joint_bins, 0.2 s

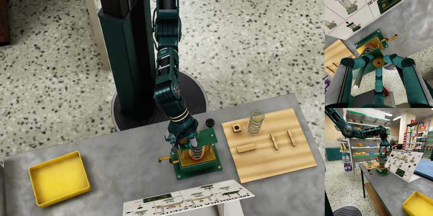R joints 66 28 74 27 -74 136, 331 -439 225, -1 1 -100, -92 38 1, 25, tips 0 -22 151, 18 10 151, -17 10 151. Torso joints 842. Base. Camera 599 -1050 1668, -23 42 -88, 90 42 -4

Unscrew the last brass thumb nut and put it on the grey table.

118 120 142 77 147 212 40 128 126 129 129 129 128 128 128 128 128 128 128 128
